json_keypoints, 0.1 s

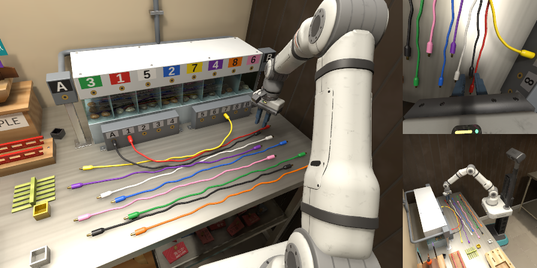R 607 -207 73, -1 1 -100, 86 51 0, 21. Base. Camera -1 259 615, 71 -25 -65, -28 -96 7
{"arm": {"points": [607.8, -207.3, 192.8, 589.4, -217.1, 72.8, 625.0, -196.1, 72.8]}, "base": [0.0, 0.0, 0.000]}

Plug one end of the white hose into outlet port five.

{"arm": {"points": [588.2, -228.9, 182.6, 568.7, -234.3, 62.6, 608.2, -222.4, 62.7]}}
